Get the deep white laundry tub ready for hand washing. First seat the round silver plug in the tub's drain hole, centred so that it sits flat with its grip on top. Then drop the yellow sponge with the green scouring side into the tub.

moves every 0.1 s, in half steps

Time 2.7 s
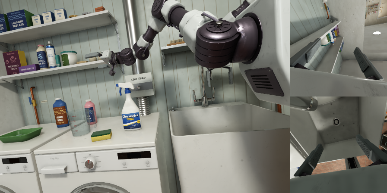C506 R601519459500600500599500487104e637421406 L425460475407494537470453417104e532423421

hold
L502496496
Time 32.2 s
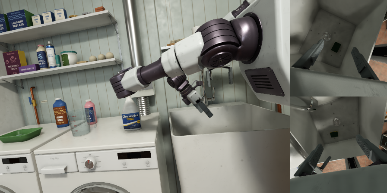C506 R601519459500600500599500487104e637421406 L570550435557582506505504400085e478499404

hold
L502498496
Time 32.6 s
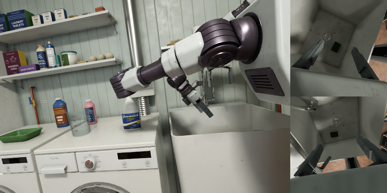C506 R601519459500600500599500487104e637421406 L570550435557582506505504400085e478499404

hold
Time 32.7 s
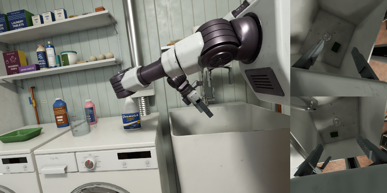C506 R601519459500600500599500487104e637421406 L570550435557582506505504400085e478499404

hold
hold
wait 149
done
